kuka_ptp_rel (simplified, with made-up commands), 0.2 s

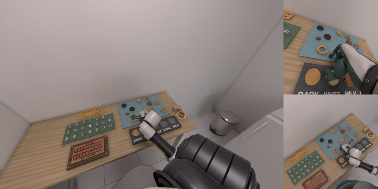R joints -15 20 129 1 -77 52, 373 -310 49, 14 20 -97, 81 -59 0, 34, tips 16 13 110, 16 80 111, 6 43 73, -10 41 64, -22 40 57. Torso joints 399. Base. Camera 60 -59 661, 58 -49 -65, -64 -77 0

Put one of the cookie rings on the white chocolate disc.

PTP_REL {A1 7.12, A2 -2.42, A3 -5.44, A4 1.42, A5 -1.16, A6 -5.71}
GRIP(34.1)
SET_ring({ring_x 0.8, ring_y -0.6, ring_z 1.2})
SET_little({little_x 1.0, little_y -1.0, little_z -0.2})
